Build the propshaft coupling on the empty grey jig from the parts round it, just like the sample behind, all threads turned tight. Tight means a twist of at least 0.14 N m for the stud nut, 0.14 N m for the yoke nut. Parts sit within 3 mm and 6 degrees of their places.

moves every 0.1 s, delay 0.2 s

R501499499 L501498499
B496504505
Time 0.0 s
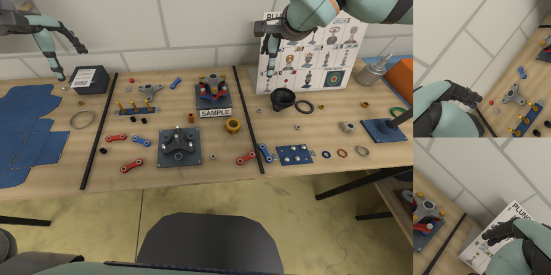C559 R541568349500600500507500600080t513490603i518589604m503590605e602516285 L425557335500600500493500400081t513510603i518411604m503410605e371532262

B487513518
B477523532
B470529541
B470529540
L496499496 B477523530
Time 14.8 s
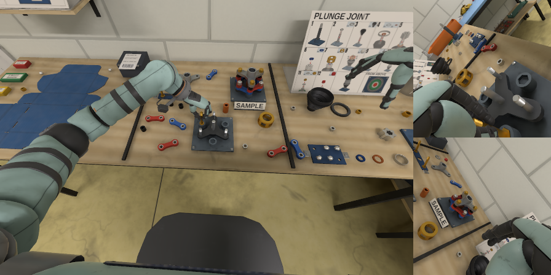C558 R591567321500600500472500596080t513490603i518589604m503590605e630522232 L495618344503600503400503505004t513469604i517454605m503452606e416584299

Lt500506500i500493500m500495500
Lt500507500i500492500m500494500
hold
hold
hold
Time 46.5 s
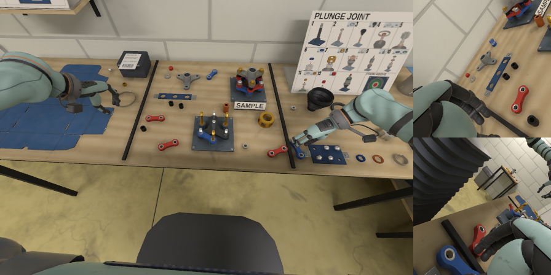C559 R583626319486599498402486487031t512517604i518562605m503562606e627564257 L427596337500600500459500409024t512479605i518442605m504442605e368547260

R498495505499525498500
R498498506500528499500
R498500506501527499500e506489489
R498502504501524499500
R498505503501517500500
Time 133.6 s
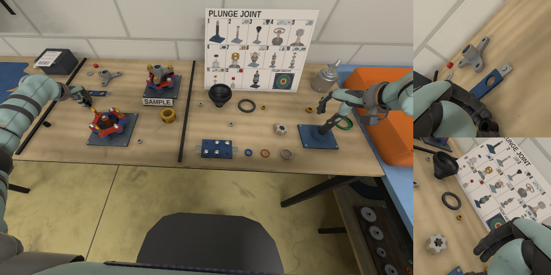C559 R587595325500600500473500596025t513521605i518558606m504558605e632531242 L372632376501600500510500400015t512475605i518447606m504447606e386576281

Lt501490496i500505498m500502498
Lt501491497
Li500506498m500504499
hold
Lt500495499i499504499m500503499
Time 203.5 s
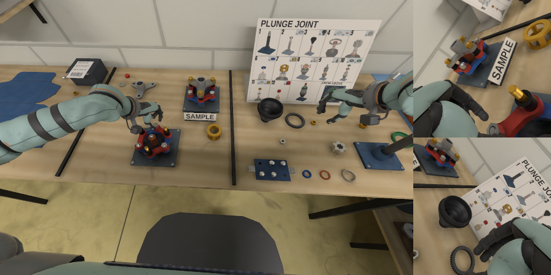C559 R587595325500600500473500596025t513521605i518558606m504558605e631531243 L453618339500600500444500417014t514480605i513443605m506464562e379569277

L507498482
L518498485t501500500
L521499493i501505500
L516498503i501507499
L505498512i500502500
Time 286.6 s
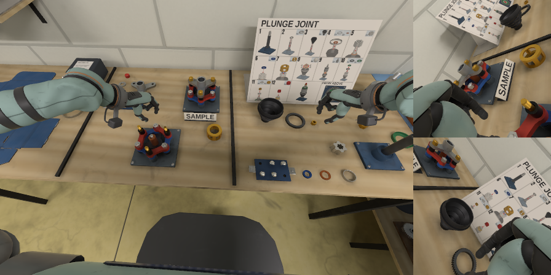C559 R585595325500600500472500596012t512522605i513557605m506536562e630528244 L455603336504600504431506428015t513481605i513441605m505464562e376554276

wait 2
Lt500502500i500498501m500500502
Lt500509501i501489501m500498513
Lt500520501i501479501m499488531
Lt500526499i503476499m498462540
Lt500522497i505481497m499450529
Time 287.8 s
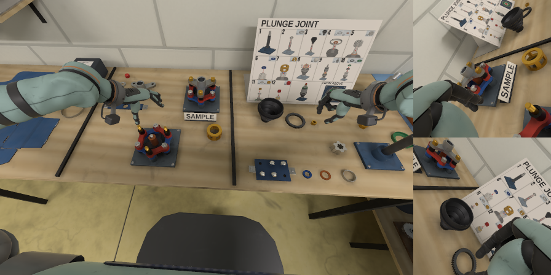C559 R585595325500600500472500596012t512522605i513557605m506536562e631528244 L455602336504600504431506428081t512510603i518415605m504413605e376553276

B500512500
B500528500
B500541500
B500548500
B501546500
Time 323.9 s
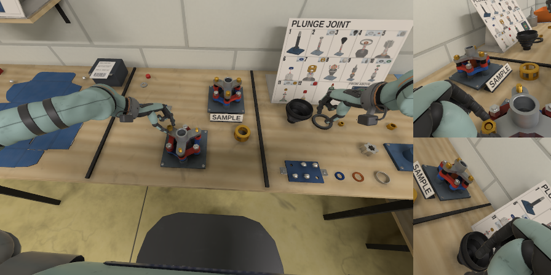C559 R585595325500600500472500596012t512522605i513557605m506536562e631528243 L469611328544585470444500417013t513478605i513444606m505462555e378562278

L501498498504500505500m500500505
L501498498506500510500m500500504
L502498498508500512500
L502499498508500512500
L502498498508500512500m500500501
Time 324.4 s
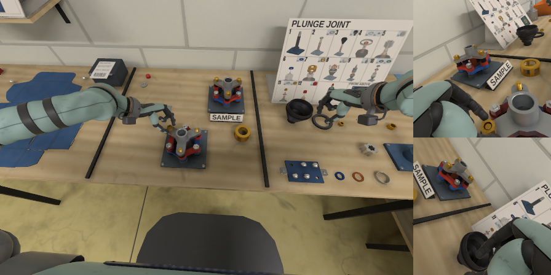C559 R585595325500600500472500596012t512522605i513557605m506536562e631528243 L469611328535590476444500417013t513479605i513443605m505463561e379560280

L502498498508500512500
L502499497508500512500
L501499497508500513500
L501499498508500513500
L500499499508500511500
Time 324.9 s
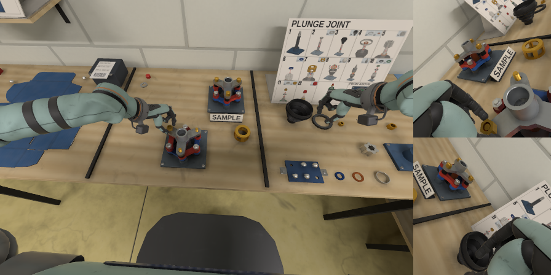C559 R585595325500600500472500596012t512522605i513557605m506536562e630528243 L469612328514599491444500417013t513479605i513443605m505464562e382560284

L493498503505500507500
L487498506
L491499497
L501499486
L512498484
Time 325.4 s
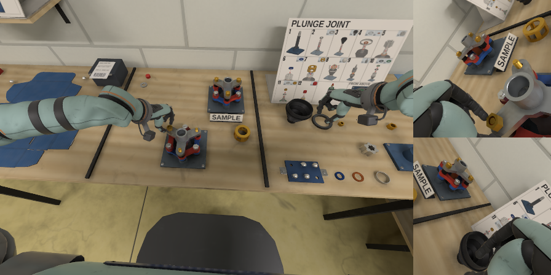C559 R585595325500600500472500596012t512522605i513557605m506536562e630528243 L466612330500600500444500417013t513479605i512443605m505464562e383559285

L520499489
L519499498i501506500
L511498508i501504500
L498498514i500501500
L486499515t500499500
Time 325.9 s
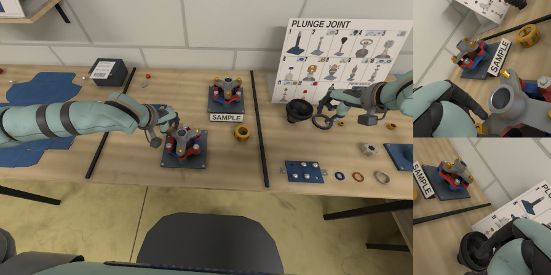C559 R585595325500600500472500596012t512522605i513557605m506536562e630528243 L473611326500600500444500417013t513479605i512443605m505463562e387563289

L480499509
L479499501t495497499
L489499491t495495499
L501499483t498498500
L512499483t500499500e505502506
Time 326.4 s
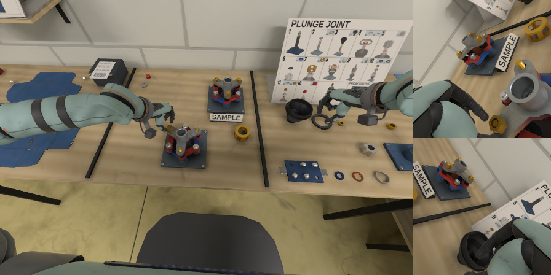C559 R585595325500600500472500596012t512522605i513557605m506536562e631528244 L466612330500600500444500417013t513479604i513443605m505463562e383560285

L520498488t501500500
L518498498i501505499
L511498508
L498499514t500501500
L486499516
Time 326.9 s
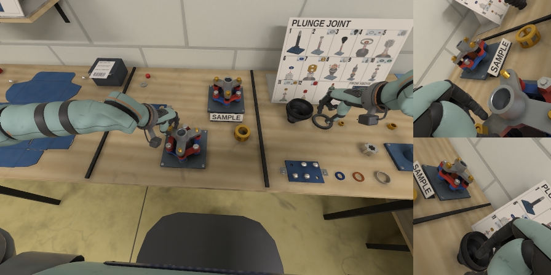C559 R585595324500600500472500596012t512522605i513557605m506536562e630528243 L473611326500600500444500417011t513477604i513443605m505463562e387562290

L480499509
L479499501
L488499491t496495499
L501499483t499498500
L513498483
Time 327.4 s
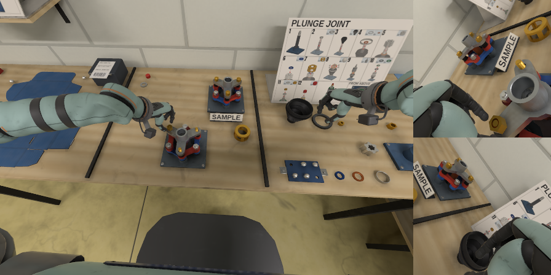C559 R585595325500600500472500596012t512522605i513557605m506536562e631528243 L466611330500600500444500417013t513479605i513444605m505463562e383559285

L520498488i500501500
L519499497i501505500
L511499508
L498499515i500501500
L486498516
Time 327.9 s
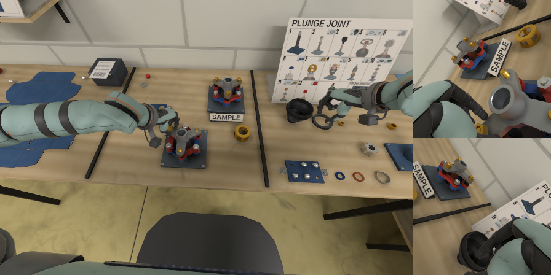C559 R585595324500600500472500596012t512522605i513557605m506536562e630528243 L473611326500600500444500417012t512478605i513443605m505463562e387562290

L480498508
L479499500
L488499491t496495499
L500499483t499498499
L513499483
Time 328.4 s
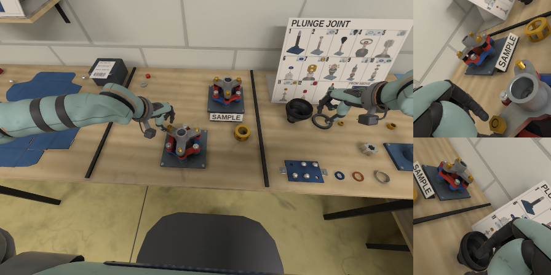C559 R585595325500600500472500596012t512522605i513557605m506536562e631528243 L466611330500600500444500417013t513479605i513444605m505463562e383559285

L521499488t501501500
L519499498
L511498508i501504499
L497498514i500501500
L486498516
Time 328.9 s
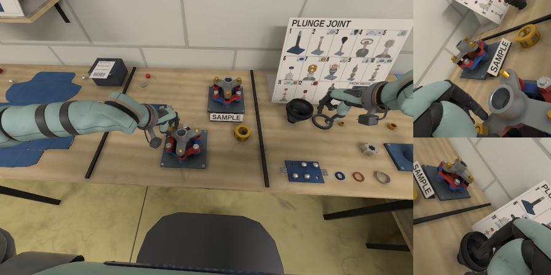C559 R585595324500600500472500596012t512522605i513557605m506536562e630528243 L473611326500600500444500417012t513478604i512443605m505463562e387562289

L480499509
L479499500t495497500
L489499490t495495499
L501499483t499498500
L513499484
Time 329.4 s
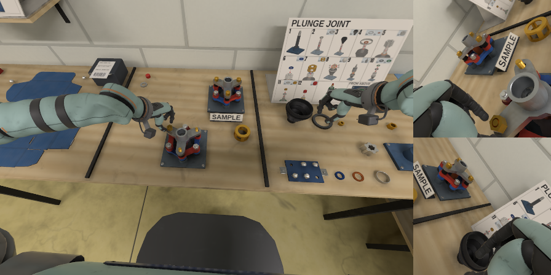C559 R585595325500600500472500596012t512522605i513557605m506536562e631528243 L466611330500600500444500417013t513479605i513443605m505463562e383559285

L520499488
L519499497i501505499
L511498508i501504499
L498498515i500501500
L486499516
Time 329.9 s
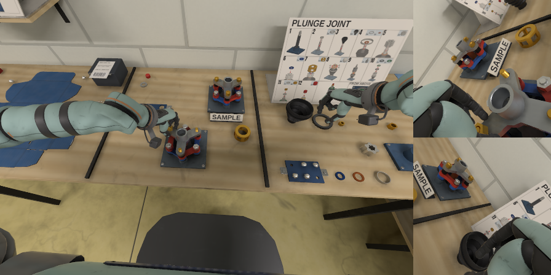C559 R585595324500600500472500596012t512522605i513557605m506536562e630528243 L473611326500600500444500417012t512478605i513443605m505463562e387562289

L480499508
L478499502t495497499
L486499500t495495499
Lt499498500
hold
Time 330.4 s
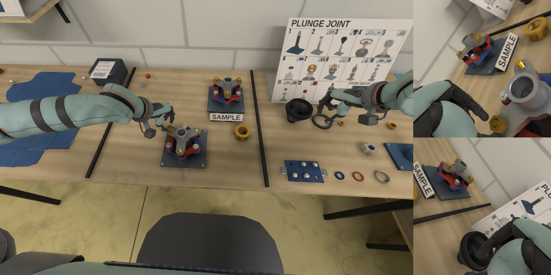C559 R585595325500600500472500596012t512522605i513557605m506536562e631528243 L466611331500600500444500417013t513479605i513443606m505463562e383559285

Lt501501500
L500498497
L501499490
L505499483
L513499483
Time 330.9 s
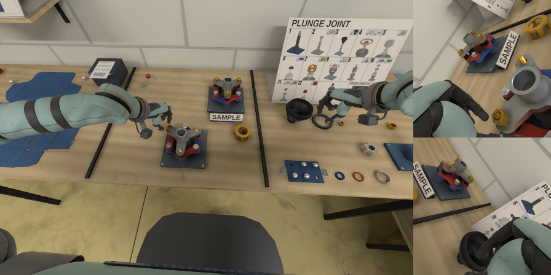C559 R585595324500600500472500596012t512522605i513557605m506536562e630528243 L465611330500600500444500417012t513478605i513443606m505463562e382559285

L520499488
L519498498i501506499
L511498508
L498499515
L486499516
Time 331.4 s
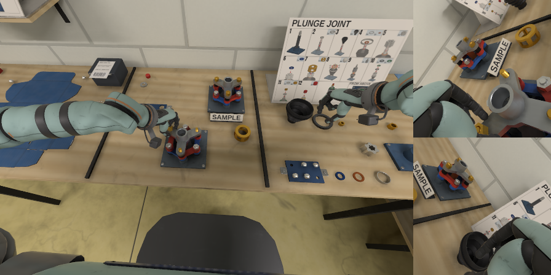C559 R585595324500600500472500596012t512522605i513557605m506536562e630528243 L473611326500600500444500417012t513478604i512443605m505463562e387563289

L480498508
L479499500t495497499
L488499491t496495499
L501499483t499498500
L513499483
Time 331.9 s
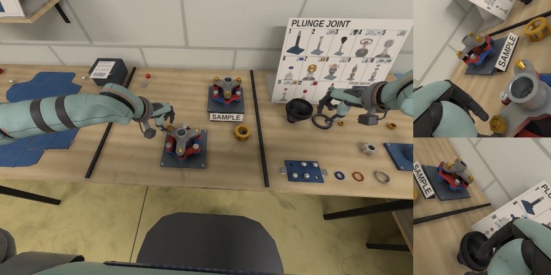C559 R585595325500600500472500596012t512522605i513557605m506536562e631528243 L466611330500600500444500417013t513479604i513444605m505463562e383560285

L520498488i501501500
L519498498i501506499
L511498508
L498499514i500501500
L486499516
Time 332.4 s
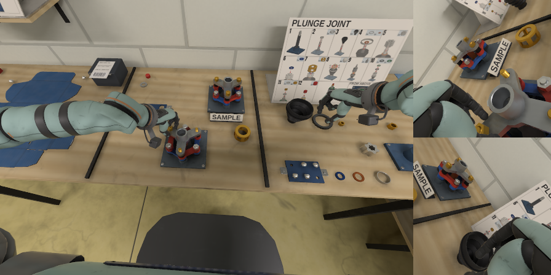C559 R585595324500600500472500596012t512522605i513557605m506536562e630528243 L473611326500600500444500417012t512478605i513443605m505463562e387563289

L480499509
L479499501
L488499491t496495499
L501499483t499499500e497497497
L513498483
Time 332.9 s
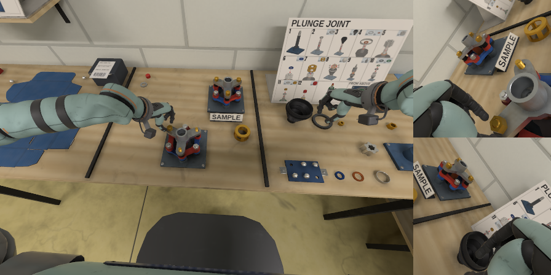C559 R585595325500600500472500596012t512522605i513557605m506536562e631528243 L466611330500600500444500417013t513479605i513443605m505463562e383560285

L520498488
L519499497t501500500
L511498508i501504499
L498498514i500501500
L486499516
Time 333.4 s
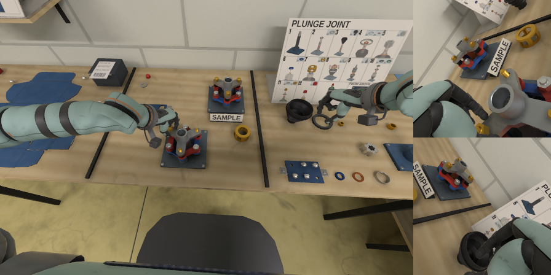C559 R585595325500600500472500596012t512522605i513557605m506536562e630528243 L473611326500600500444500417012t512478605i513443606m505463562e387562289

L480499509
L479499500t495497499
L488499490t496495499
L501499483t499498500
L513499484
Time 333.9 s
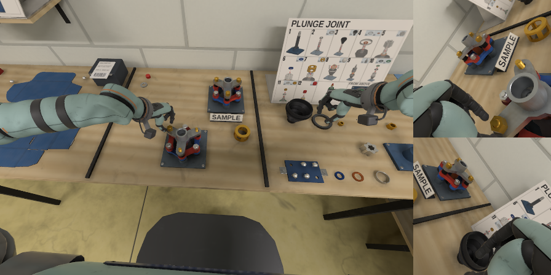C559 R585595325500600500472500596012t512522605i513557605m506536562e631528244 L466612330500600500444500417013t513479605i513443606m505463562e383559285

L521498488
L519498497t500501500i501506499
L511499508
L498499515i500501500
L486499516
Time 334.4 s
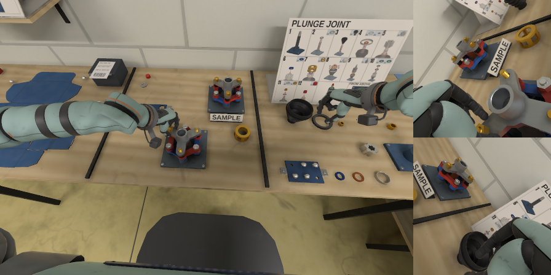C559 R585595324500600500472500596012t512522605i513557605m506536562e630528243 L473611326500600500444500417012t512478605i513443605m505463562e387563289

L479499508
L479499500t496496499
L489499491t497495499
L501498483t499498500
L513498483
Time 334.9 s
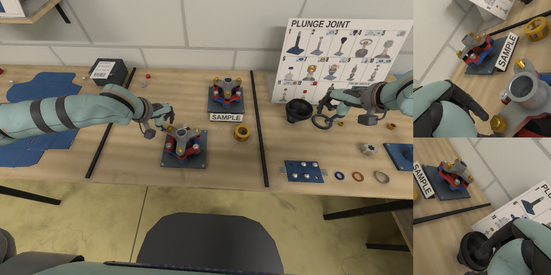C559 R585595325500600500472500596012t512522605i513557605m506536562e631528244 L466612330500600500444500417013t513479605i513443606m505463562e383560285

L520499488
L519499497i501506499
L511498508t501500500
L498498515
L486499516
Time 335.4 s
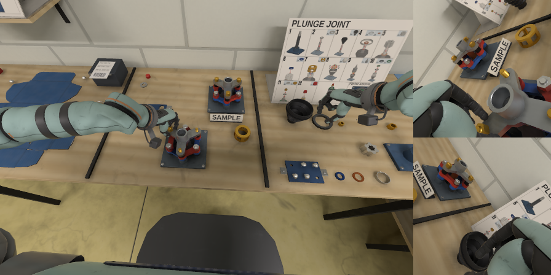C559 R585595324500600500472500596012t512522605i513557605m506536562e630528243 L473612326500600500444500417012t512478605i513443606m505463562e387563289

L480499508
L478499501t493498499
L488499491t493496499
L500499483t498499499
L513498483
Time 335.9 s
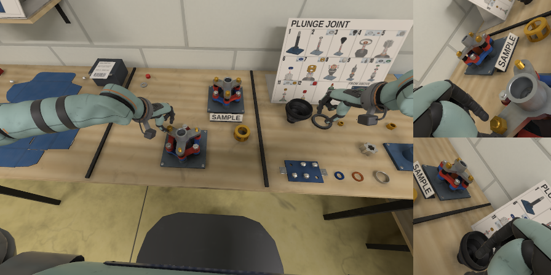C559 R585595325500600500472500596012t512522605i513557605m506536562e630528244 L466611330500600500444500417012t513478605i513444605m505463562e383560285

L521498488i500501500
L520499496i501506499
L511498508i501504499
L498498515
L486499516
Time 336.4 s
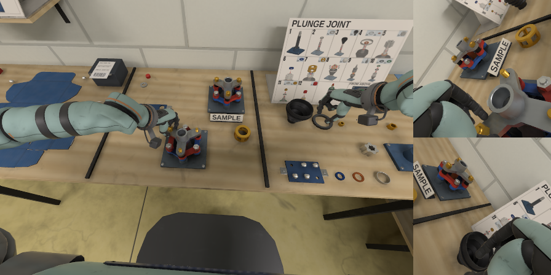C559 R585595324500600500472500596012t512522605i513557605m506536562e630528243 L473612325500600500444500417012t512478604i512443605m505463562e387563289

L480499509i500499500
L479499501501498500500t495498500
L493500494500486500500t495496500
L508500490500472500500t499499500
L510499492501466500500
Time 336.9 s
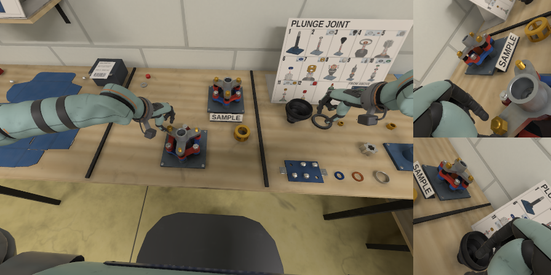C559 R585595325500600500472500596012t512522605i513557605m506536562e631528244 L466612330500600500448500415013t513479604i513443605m505463562e384562286

L504499496501468500500
L501499498500480500500
hold
hold
hold
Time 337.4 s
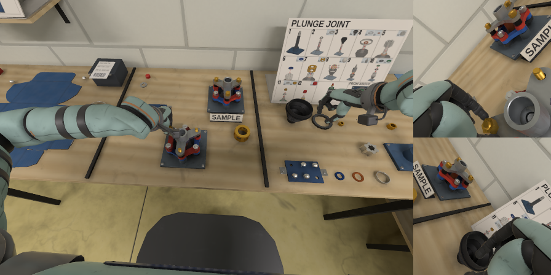C559 R585595325500600500472500596012t512522605i513557605m506536562e630528243 L469612328501600500493500400012t512478604i513443605m505463562e392567293

L499499499500495501500
L499499499500488501500
L500499499500483500500e514499512
L500499499500480500500
L499498500500483500500
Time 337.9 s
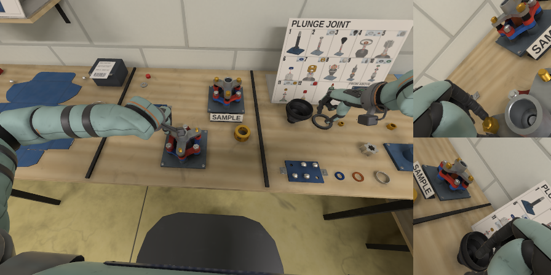C559 R585595325500600500473500596012t512522605i513557605m506536562e630528243 L469612328500600500505500400012t512478604i513443605m505463562e396567296

L499498500500488500500
Lt501499500
hold
L500499499500499500500
hold
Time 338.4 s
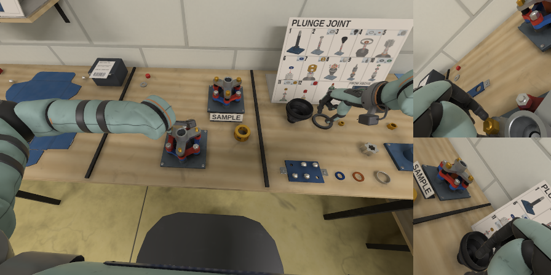C559 R585595324500600500472500596012t512522605i513557605m506536562e630528243 L469612328500600500527500404012t512478604i513443605m505463562e400565299

hold
Lt501498500i500501500
Lt501496500i500504500
Lt500496500
Lt500496500i500504500
L499499499t500496500i500504500
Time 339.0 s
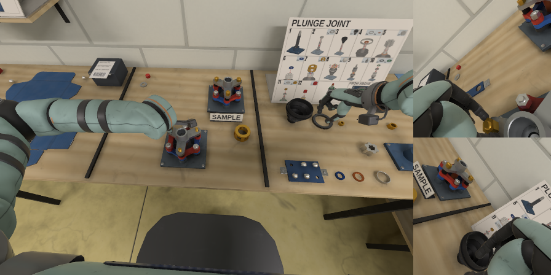C559 R585595324500600500472500596012t512522605i513557605m506536562e630528243 L469612328500600500528500404008t513475604i513446605m505463562e401565299

Lt500496500i500501500
Lt500493498i501506498
Lt502480492i504520492m500500498
Lt504469484i506530484m500500497
Lt504467482i505532481
L500499499501502500500m500500497
L499499499500510500500i505532481m500500497
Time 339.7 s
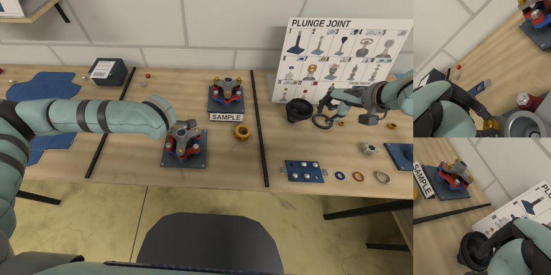C559 R585595324500600500472500596012t512522605i513557605m506536562e630528243 L469612328500600500528500404003t512471604i515449605m505463560e401565299

L499498499500518500500t506467482
L499498499500522500500m500500497
L498499499500523500500
L499499499500524500500
L500498500500524500500i506531482m500500498
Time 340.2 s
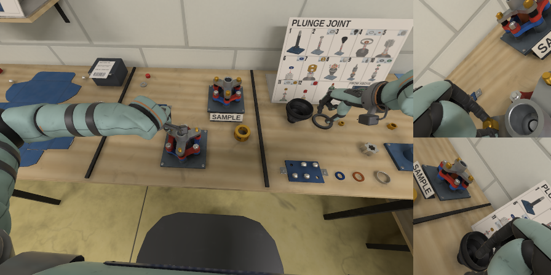C559 R585595324500600500472500596012t512522605i513557605m506536562e630528243 L469612328499600500497500400003t514472604i513449605m506463556e394566294

L500498500500523500500
L500498499500521499500
L500498499500513499500m500499498
L500498499501505500500
hold
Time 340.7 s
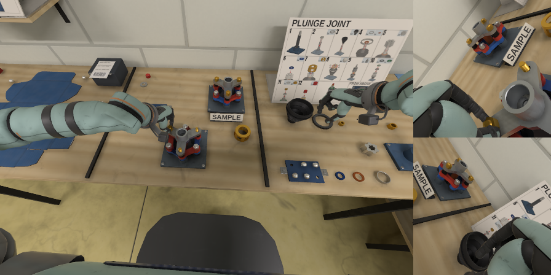C559 R585595324500600500472500596012t512522605i513557605m506536562e631528243 L469612328500600500460500408003t517471604i513449605m506463554e387564288

hold
L500498499500508500500t500468482
L500498499499516500500
L500499499499518500500
L501499499500517500500
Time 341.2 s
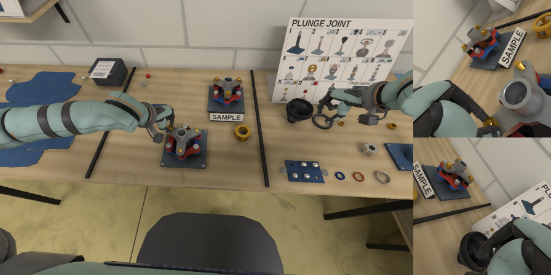C559 R585595324500600500472500596012t512522605i513557605m506536562e631528243 L469612328499600500449500414003t517471604i513449605m506462552e385562287

L501498499500511500500t498468482i507532481
hold
hold
L501498499500507500500
L501498499500512499500
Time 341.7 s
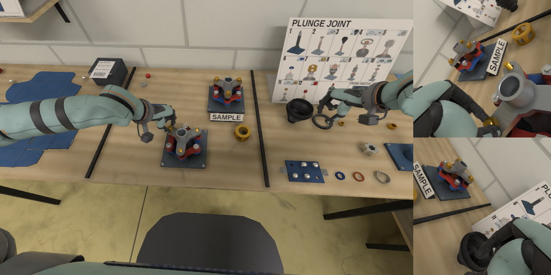C559 R585595324500600500472500596012t512522605i513557605m506536562e631528243 L469612328499600500436500423003t518471604i513449605m506462552e384561286

L501498499500509499500t497468483
hold
hold
Lt497475488i505526487
L501497498t498491497i502509497
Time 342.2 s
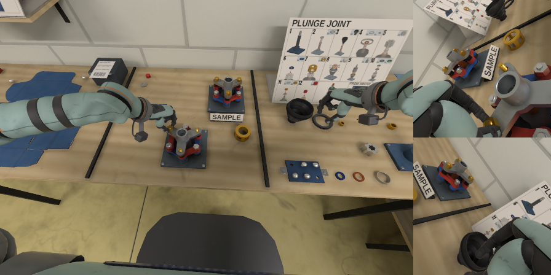C559 R585595324500600500472500596012t512522605i513557605m506536562e631528243 L469612328500600500427500432003t518472604i513449605m506462552e383560285

Lt500501500i500499500
Lt500501500i500499500
Lt500501500i500498500
L500498499t500501500i500498500
Lt499506500i500496500m500500502
Lt497507500i500495500m500501505
Lt496505500i500497500m500502506
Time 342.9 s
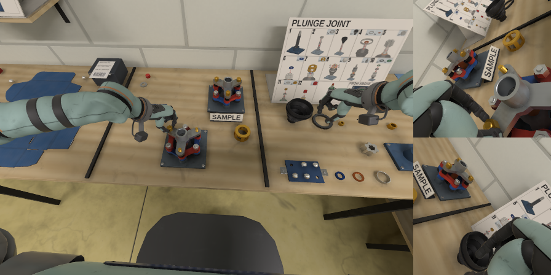C559 R585595324500600500472500596012t512522605i513557605m506536562e630528243 L469611328500600500427500432008t518475604i513445605m506462552e383560285

L499499499500498500500t497502500i500499500m500501506
L498499499501492500500t498500500m500500505
L498499499503487499500
L498499499503486498500t499499500
L498499499503488498500m500500501
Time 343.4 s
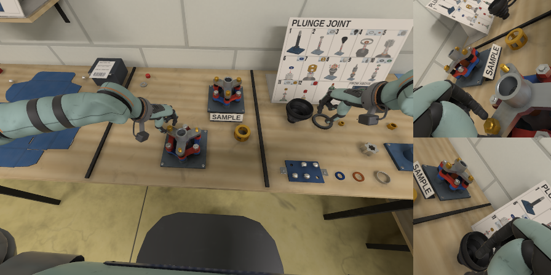C559 R585595324500600500472500596012t512522605i513557605m506536562e630528243 L469611328500600501433501426015t514480604i513442605m506464560e383561285

L499499499502493498500
hold
L500499499500500500500
Lm500500501
Lt500497500i500502500
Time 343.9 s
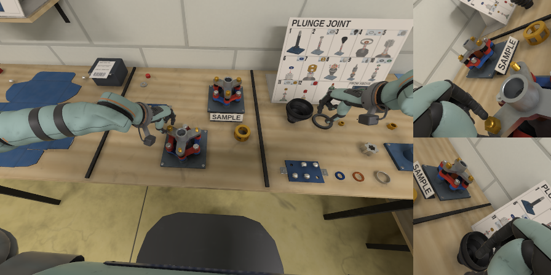C559 R585595324500600500472500596012t512522605i513557605m506536562e630528243 L468612328503600504444505417014t513479604i513442605m506464562e383563284

Lt500495500i500504500
hold
Lt500496500i500504500
Lt500496500i500504500
Li500504500
Lt499501500
Lt501481493i503518493m500500499
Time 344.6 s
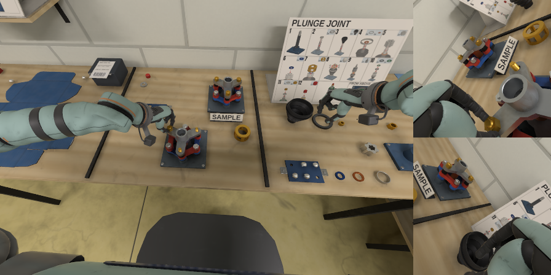C559 R585595324500600500472500596012t512522605i513557605m506536562e630528243 L468612328503600504444505417006t513474605i513447606m506464562e383563284

Lt504465481i507532481m500500497
Lt507457470i510540470
Lt507458471m500500497
L502498498t506458471m500500497
L504498496t506459472
L506498496m500500497
L507498495
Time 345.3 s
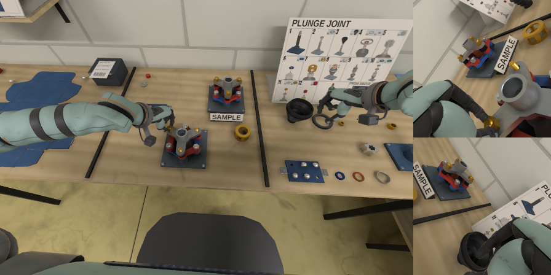C559 R585595324500600500472500596012t512522605i513557605m506536562e631528243 L469612328502600505444505417002t513471604i513448605m506464558e384563284

hold
Lm500500497
hold
hold
L505498496499511500500
